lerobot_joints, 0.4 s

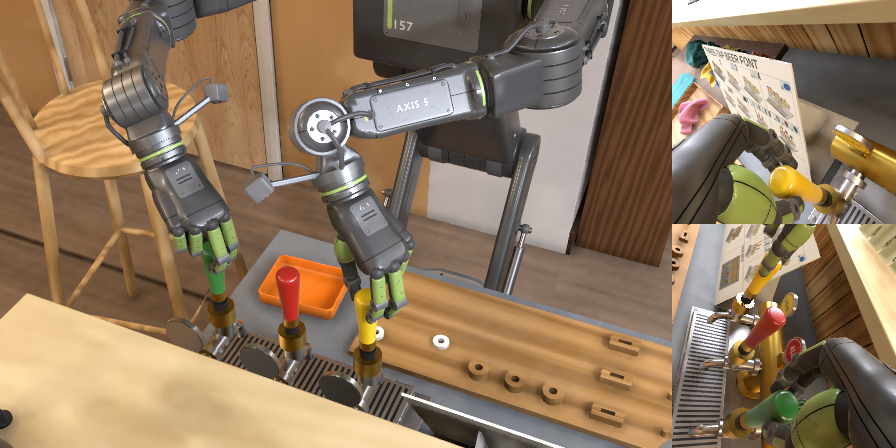R joints 90 27 -83 59 107 -64 -35, 627 -111 252, -1 0 -100, 45 89 0, 23, tips 16 28 124, 24 66 125, 6 65 126, -10 42 56, -22 42 51. L joints 98 6 -101 56 68 -100 111, 627 109 252, 0 0 -100, -44 -90 0, 22, tips 14 -29 124, 24 -66 125, 6 -66 125, -10 -43 56, -22 -42 51. Torso joints 425. Base. Camera 1284 384 985, -69 -33 -65, -42 91 -2
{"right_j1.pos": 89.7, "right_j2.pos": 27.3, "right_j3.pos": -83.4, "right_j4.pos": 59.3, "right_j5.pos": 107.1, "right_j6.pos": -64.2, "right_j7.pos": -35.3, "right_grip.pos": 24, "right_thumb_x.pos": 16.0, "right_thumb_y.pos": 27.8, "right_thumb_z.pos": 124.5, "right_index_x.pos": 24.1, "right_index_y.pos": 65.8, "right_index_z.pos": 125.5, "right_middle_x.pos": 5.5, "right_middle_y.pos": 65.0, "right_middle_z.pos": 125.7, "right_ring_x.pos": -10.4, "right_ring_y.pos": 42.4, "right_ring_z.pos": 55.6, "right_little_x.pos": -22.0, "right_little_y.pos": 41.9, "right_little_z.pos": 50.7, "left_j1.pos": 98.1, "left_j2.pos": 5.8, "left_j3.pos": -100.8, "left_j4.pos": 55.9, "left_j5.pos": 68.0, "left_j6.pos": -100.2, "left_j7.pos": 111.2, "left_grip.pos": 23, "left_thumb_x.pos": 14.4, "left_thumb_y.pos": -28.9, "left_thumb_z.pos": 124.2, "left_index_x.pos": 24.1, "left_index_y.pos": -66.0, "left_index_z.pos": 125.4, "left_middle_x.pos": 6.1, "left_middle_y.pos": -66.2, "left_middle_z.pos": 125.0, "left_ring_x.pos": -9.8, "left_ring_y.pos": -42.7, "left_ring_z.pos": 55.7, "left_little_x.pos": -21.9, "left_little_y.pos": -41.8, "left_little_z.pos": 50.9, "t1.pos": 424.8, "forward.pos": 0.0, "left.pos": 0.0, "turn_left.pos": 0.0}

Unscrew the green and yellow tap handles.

{"right_j1.pos": 89.4, "right_j2.pos": 26.8, "right_j3.pos": -83.0, "right_j4.pos": 58.2, "right_j5.pos": 107.7, "right_j6.pos": -65.1, "right_j7.pos": -37.5, "right_grip.pos": 37, "right_thumb_x.pos": 15.4, "right_thumb_y.pos": 21.0, "right_thumb_z.pos": 124.6, "right_index_x.pos": 24.1, "right_index_y.pos": 72.8, "right_index_z.pos": 125.5, "right_middle_x.pos": 6.3, "right_middle_y.pos": 72.4, "right_middle_z.pos": 125.8, "right_ring_x.pos": -9.5, "right_ring_y.pos": 40.5, "right_ring_z.pos": 58.4, "right_little_x.pos": -22.0, "right_little_y.pos": 40.9, "right_little_z.pos": 51.7, "left_j1.pos": 98.0, "left_j2.pos": 5.1, "left_j3.pos": -100.8, "left_j4.pos": 54.7, "left_j5.pos": 68.0, "left_j6.pos": -100.8, "left_j7.pos": 111.6, "left_grip.pos": 37, "left_thumb_x.pos": 14.0, "left_thumb_y.pos": -20.8, "left_thumb_z.pos": 124.4, "left_index_x.pos": 24.5, "left_index_y.pos": -72.5, "left_index_z.pos": 125.5, "left_middle_x.pos": 6.3, "left_middle_y.pos": -73.0, "left_middle_z.pos": 125.2, "left_ring_x.pos": -9.8, "left_ring_y.pos": -40.7, "left_ring_z.pos": 57.8, "left_little_x.pos": -21.2, "left_little_y.pos": -41.0, "left_little_z.pos": 51.8, "t1.pos": 424.9, "forward.pos": 0.0, "left.pos": 0.0, "turn_left.pos": 0.0}
